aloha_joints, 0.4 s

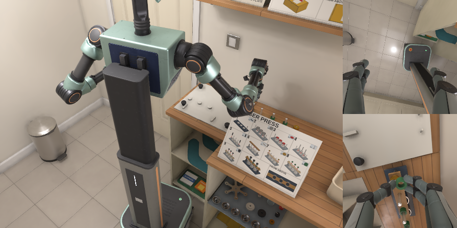R joints 10 36 92 35 -100 24, 469 -439 155, 3 -1 -100, 92 -39 3, 15, tips 0 -15 145, 12 16 146, -12 17 147. L joints -39 26 138 20 -96 109, 215 282 127, 0 0 -100, 0 -100 0, 126, tips 0 75 145, 12 -74 147, -12 -74 147. Torso joints 931. Base. Camera -890 -589 1203, 67 33 -66, 42 -90 -3
[-0.685, 0.447, 2.414, 0.343, -1.668, 1.900, 1.00, 0.000, 0.075, 0.145, 0.012, -0.074, 0.147, -0.012, -0.074, 0.147, 0.179, 0.623, 1.602, 0.617, -1.742, 0.415, 0.12, 0.000, -0.015, 0.145, 0.012, 0.016, 0.146, -0.012, 0.017, 0.147, 0.931, 0.000, 0.000, 0.000]

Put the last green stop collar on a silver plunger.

[-0.684, 0.448, 2.413, 0.344, -1.668, 1.901, 1.00, 0.000, 0.075, 0.145, 0.012, -0.074, 0.147, -0.012, -0.074, 0.147, 0.044, 0.913, 1.572, 0.908, -1.582, 0.241, 0.00, 0.000, -0.007, 0.142, 0.012, 0.010, 0.144, -0.012, 0.009, 0.144, 0.931, 0.000, 0.000, 0.000]
